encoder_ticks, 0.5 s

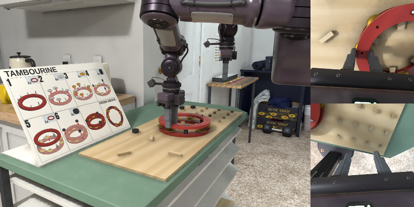R joints 140 65 -132 127 -82 18 127, 379 -289 195, 0 0 -100, 32 -95 0, 51. L joints 95 22 -110 96 -71 3 156, 462 66 51, 0 0 -100, -14 -99 0, 27. Torso joints 768. Base. Camera 24 887 334, 51 -83 -22, -85 -52 0
3637,2792,549,3493,1110,2249,3492,51,3130,2294,792,3137,1240,2081,3823,27,768,0,0,2048

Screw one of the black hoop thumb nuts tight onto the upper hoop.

3637,2792,549,3493,1111,2249,3491,51,3134,2295,796,3140,1236,2084,3823,44,768,0,0,2048
